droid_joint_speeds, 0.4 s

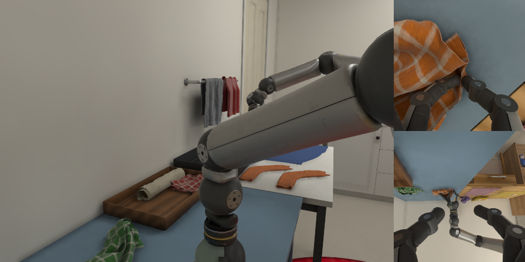R joints 110 50 -128 89 -30 59 -43, 541 -167 216, -22 78 -58, -96 -27 1, 40, tips 0 -30 145, 23 102 129, 0 28 147, -23 102 129. L joints 97 71 -122 102 -66 -3 148, 444 448 19, -1 0 -100, -88 -47 0, 0, tips 0 12 145, 23 -102 130, 0 -6 147, -23 -101 130. Torso joints 709. Camera 283 869 448, 43 -88 -19, -90 -44 0

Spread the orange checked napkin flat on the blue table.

[0.00, 0.01, 0.00, 0.01, 0.00, 0.00, 0.00, 0.68, 0.000, 0.000, 0.000, 0.000, 0.000, 0.000, 0.000, 0.000, 0.000, 0.000, 0.000, 0.000, 0.16, 0.11, 0.11, 0.27, -0.22, -0.08, 0.13, 1.00, 0.000, -0.011, -0.005, 0.000, 0.019, 0.015, 0.000, 0.019, -0.011, 0.000, 0.022, 0.018, 0.001]
